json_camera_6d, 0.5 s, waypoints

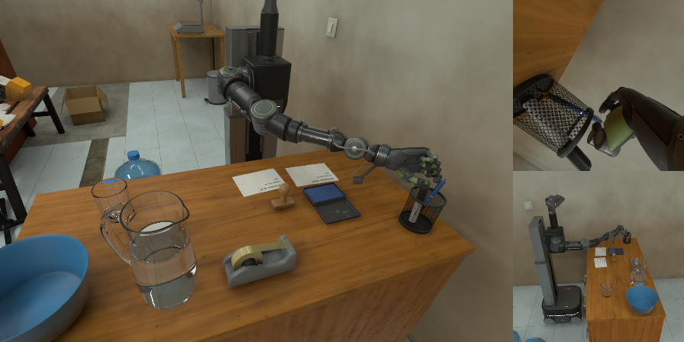R 454 31 707, 40 59 -70, 92 -22 33, 13, tips 18 31 97, 21 70 97, 7 50 69, -12 46 61, -26 44 55. Camera 531, 4 -82 -57
{"arm": {"position": [0.454, 0.031, 0.707], "rotation": [-0.045, 0.777, 0.628, 0.917, -0.217, 0.335], "gripper": 0.013, "thumb": [0.018, 0.031, 0.097], "index": [0.021, 0.070, 0.097], "middle": [0.007, 0.050, 0.069], "ring": [-0.012, 0.046, 0.061], "little": [-0.026, 0.044, 0.055]}}

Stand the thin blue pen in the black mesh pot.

{"arm": {"position": [0.430, -0.029, 0.698], "rotation": [-0.084, 0.752, 0.654, 0.916, -0.201, 0.348], "gripper": 0.030, "thumb": [0.018, 0.019, 0.098], "index": [0.019, 0.081, 0.097], "middle": [0.007, 0.050, 0.070], "ring": [-0.012, 0.046, 0.063], "little": [-0.026, 0.044, 0.057]}}
